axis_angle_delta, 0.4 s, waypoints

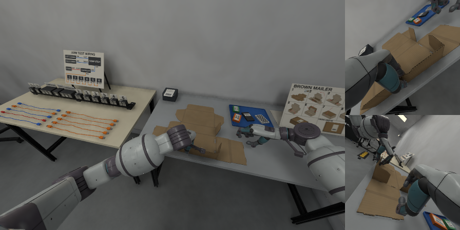R 720 -263 83, 13 44 -89, 23 86 45, 22, tips 24 29 133, 25 87 135, 8 54 93. L 616 30 46, 0 0 -100, -99 14 0, 0, tips 22 -40 152, 29 -58 153, 7 -56 150. Base. Camera 202 20 656, 73 18 -66, 24 -97 0

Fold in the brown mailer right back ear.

right position: -4.0 -3.7 -2.0; rotation: 0.87 -0.17 -0.47 6.7; gripper: 2.2; thumb: 0.0 0.0 0.0; middle: 0.0 0.0 0.0
left position: 0.0 0.0 -0.9; rotation: 0.78 0.63 0.04 0.5; thumb: 0.3 -2.9 -1.1; index: 0.0 1.7 -0.9; middle: 0.0 0.2 -0.1
base: 0.0 0.0 0.0
